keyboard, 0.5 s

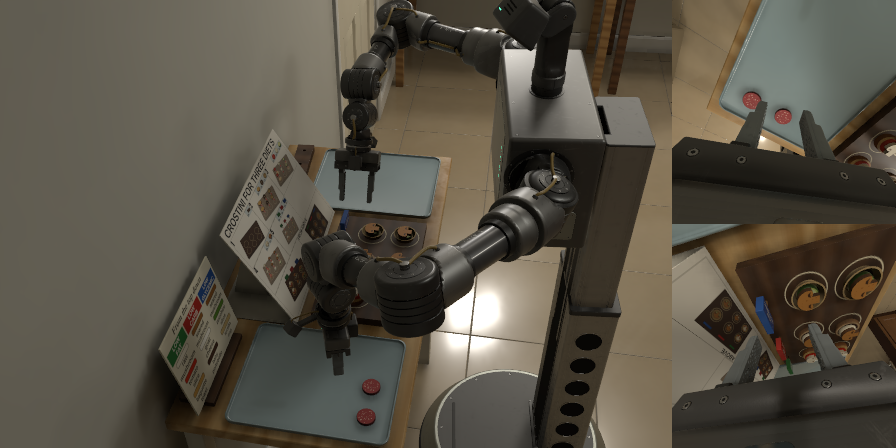R -14 1221 1534, -10 90 -43, 98 0 -21, 60. L -62 1212 997, 0 100 0, -14 0 99, 42. Base. Camera 1346, -3 65 76, 100 5 0

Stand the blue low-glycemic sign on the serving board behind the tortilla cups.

R> d81 r39 w50 k3
